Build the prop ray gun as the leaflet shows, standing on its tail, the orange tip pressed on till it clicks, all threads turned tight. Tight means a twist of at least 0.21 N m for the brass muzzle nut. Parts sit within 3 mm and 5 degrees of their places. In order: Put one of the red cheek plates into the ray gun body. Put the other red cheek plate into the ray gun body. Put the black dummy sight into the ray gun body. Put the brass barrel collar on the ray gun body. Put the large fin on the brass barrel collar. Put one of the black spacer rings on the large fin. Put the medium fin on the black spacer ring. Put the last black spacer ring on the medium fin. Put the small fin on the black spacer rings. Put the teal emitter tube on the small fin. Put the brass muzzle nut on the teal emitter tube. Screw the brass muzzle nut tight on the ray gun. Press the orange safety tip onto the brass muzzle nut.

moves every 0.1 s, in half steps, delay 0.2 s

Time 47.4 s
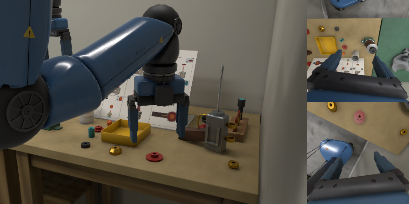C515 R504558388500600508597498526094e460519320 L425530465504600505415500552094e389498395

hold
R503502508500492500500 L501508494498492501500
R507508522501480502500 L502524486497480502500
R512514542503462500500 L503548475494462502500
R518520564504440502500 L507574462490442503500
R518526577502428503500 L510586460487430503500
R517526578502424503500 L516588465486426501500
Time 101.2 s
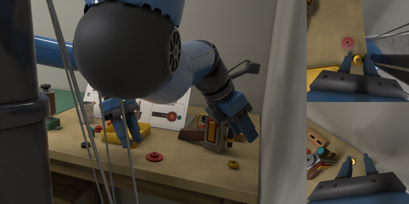C515 R557561403557579523537500407036e494504316 L490575421538588473441500419035e391501435

L569428526500484500500
L567426524500486500500
L566426526501486499500
L566428526501488499500
L566428526500490500500
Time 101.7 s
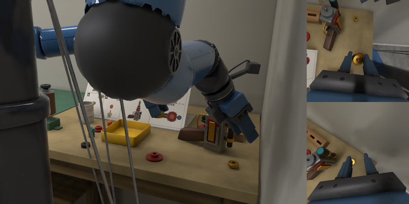C515 R557561403557579523537500407036e494504316 L508555428542588479455500411035e404508433

L567428524500490500500
L567428524500492500500
L566428523500494500500
L566428520500494500500
L567430519500494503500
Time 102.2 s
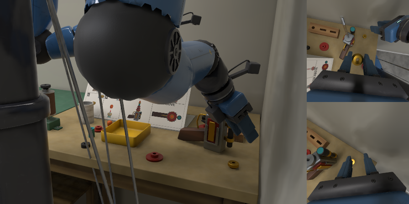C515 R557561403557579523537500407036e494504316 L527535435545588484464501407035e427514435

L563438517500496503500
L544468511500498500500
L524498506
L509506503
hold
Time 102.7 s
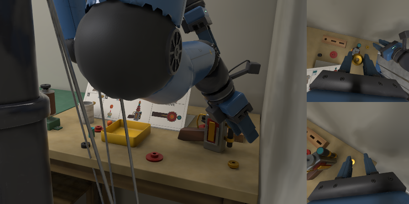C515 R558561403557579523537500407036e494504316 L543519440544589485468500405035e453514439

hold
L500498500500498500500
hold
hold
hold
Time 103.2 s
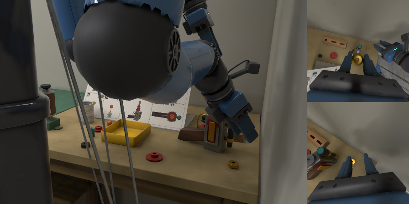C515 R557561403557579523537500407036e494504316 L544520440545588486469500405035e453514439

hold
L507500495
L517502494
L522502494
L522504494
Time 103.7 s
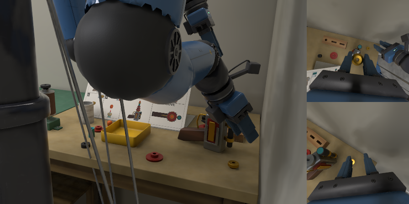C515 R557561403557579523537500407036e494504316 L545520440545588486469500405035e454513439

L515508495
L506508497
L500508500
L497510500
L499512501
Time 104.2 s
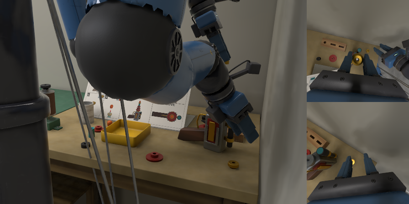C515 R557561403557579523537500407036e494504316 L550522438545588486469500405035e457513439

L500516500
L500528500
L500540500
L500544500
L499544499
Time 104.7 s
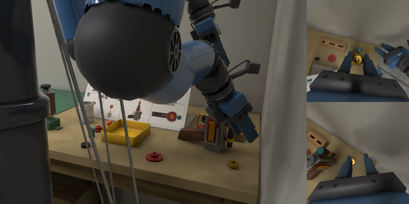C515 R557561403557579523537500407036e494504316 L550527439545588486469500405035e454513438

L499544499
L499546499
L500544500
L500544500
L499546501
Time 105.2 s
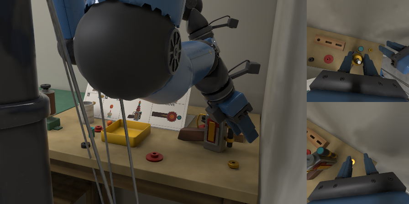C515 R557561403557579523537500407036e494504316 L550540438545588486469500405035e449514438

L497544500
L499540499
L500536500
L500526500
L500514500
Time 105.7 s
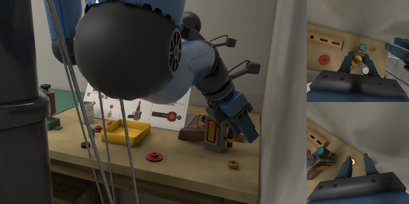C515 R557561403557579523537500407036e494504316 L550552438545588486469500405035e445515437

L500504500
hold
hold
R500500500500500500512 L499500499500500500513
hold
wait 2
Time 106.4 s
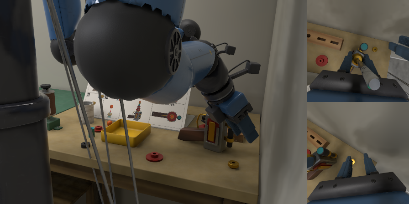C515 R557561403557579523537500407036e494504316 L550556438545588486469500405035e445515437

hold
hold
R500490503 L497492503
R502476510500498500500 L490478505
R502454521500496500500 L483458506
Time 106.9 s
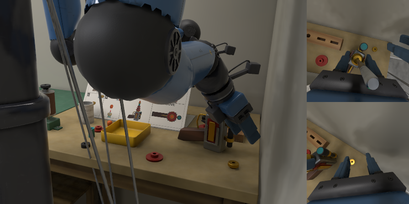C515 R557561403557579523537500407048e494504316 L550556438545588486469500405048e445515437

R504428534500494503500 L475438507
R505412545499492504500 L463436520500498500500
R506408549499490504500 L445450539501492501500
R506408555500490503500 L433470555500486503500
R506410561499490501500 L425488566500482503500
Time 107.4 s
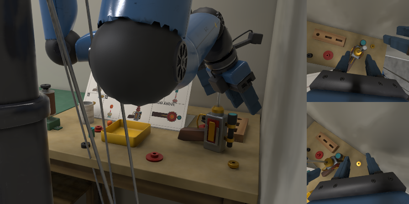C515 R558543411554580525542500409048e496507321 L542542442545588487471501404048e442515437

R504418566497490503500 L422496572502478504500
R504426575499488504500 L424496576500474506500
R503446588499486504500 L425504578500472506500
R502470598496484504500 L428516578502470504500
R498498602496482504500 L429524576502470504500
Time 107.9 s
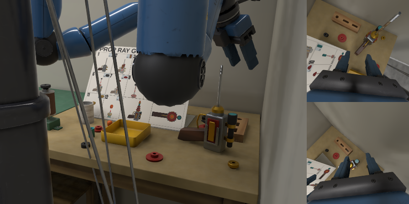C515 R560521430549582531552501414048e506514345 L522539461544590495490500401048e429514432

R494526598499480504500 L431530575500470506500
R491550590499480504500 L440530562500472506500
R485568578497482503500 L458522543500480503500
R481580567497482503500 L475514524501488501500
R482590557497484503500 L489506509
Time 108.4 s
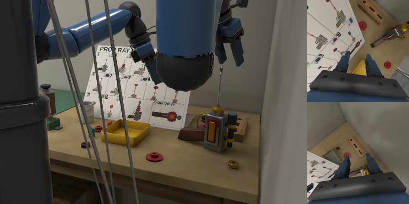C515 R558526456540585535566500425048e514514367 L504546479541591506516499401048e424513423

R482596549497484503500
R480596545497484506500
R480598542497484506500
R479600540497486503500
R480598536499488501500
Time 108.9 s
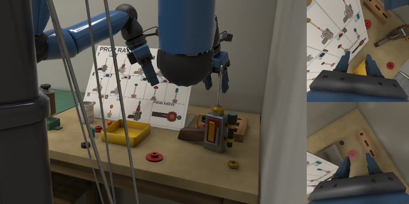C515 R553551472531587537576500436048e515513373 L502547481540591508519500402048e424512421

R484594532499488501500
R488578522499492501500
R492558509499496501500
R497536500
R500516497 L500498500
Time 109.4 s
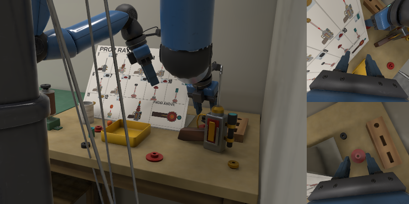C515 R549575480526589537582499443048e516511381 L502547482540591508519500402048e424512421

hold
hold
L500500500
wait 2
L501500501
hold
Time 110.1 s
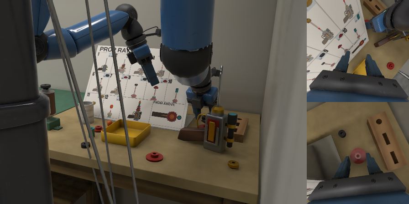C515 R549578480526589538583500444048e516511382 L502547482540591508519500402048e424512422

hold
hold
R503506506
R506516511
R508520512
R508522512
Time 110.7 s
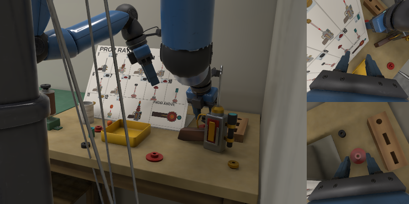C515 R549579481526589537583500444048e516511382 L502547482540591508519500402048e424513422

R507518510
R506512505
R503506503
hold
hold
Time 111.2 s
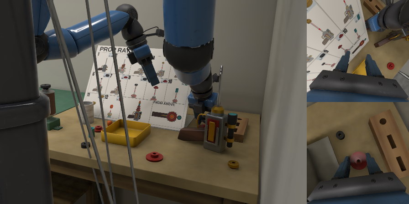C515 R551584484526589537583500444048e518509387 L502547482540591508519500402048e424513422

hold
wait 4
R501498499500500500460
R501498499500500500460
R500500500500500500460
R500500500500500500460
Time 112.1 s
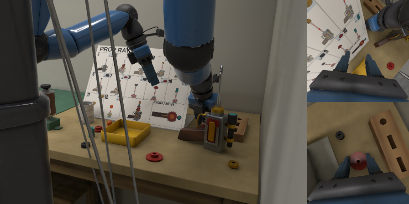C515 R551584484526589538583500444048e518509387 L502547482540591508519500402048e424513422

R500500500500500500472
R500500500
R500490500
R500474500
R500452494503500500500
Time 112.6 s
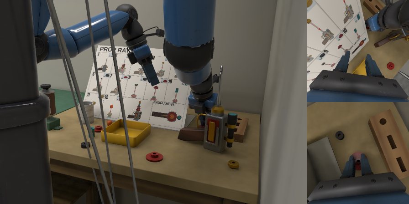C515 R551584484526589537583500444021e518509387 L502547482540591508519500402048e424513422

R497428483
R496412472504500498500
R496404463507500498500
R496402461508502497500
R497402459507502498500
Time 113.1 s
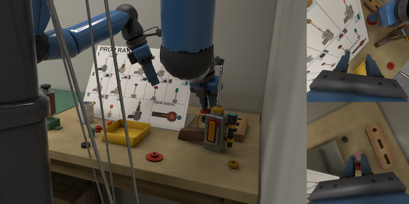C515 R551566479526588540583501444021e516511380 L502547482540591508519500402048e424513422

R497404456506502497500
R497406453506502497500
R497408451504504498500
R498408449503504500500
R499410445501504499500
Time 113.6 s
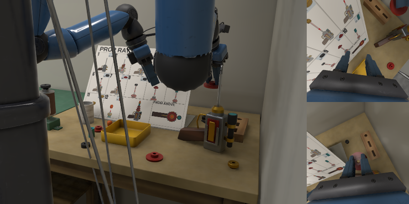C515 R550539467529584546582503442021e513514367 L502547482540591508519500402048e424513422

R499414439501506499500
R497422432497506500500
R496428425496506502500
R487454420492504503500
R473496418483502506500
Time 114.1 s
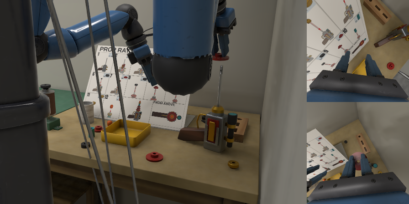C515 R549516450531583545579503439021e512515363 L502547482540591508519500402048e424513422

R471526432483500506500
R482536461489498503500
R492530485
hold
R500502500499500501500
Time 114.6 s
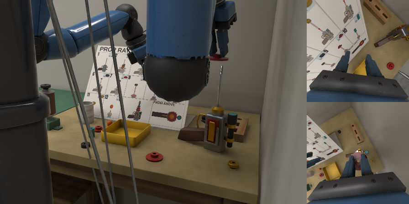C515 R544517434529589536579500438021e509515353 L502547482540591508519500402048e424513422

hold
hold
R506500508
R512500517
R516500521
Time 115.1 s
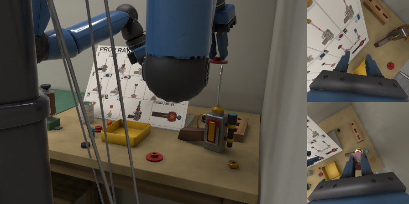C515 R544519434528589536579500438021e509515352 L502547482540591508519500402048e424513422

R518502522
R516502523
R515504522
R510506512
R503508503
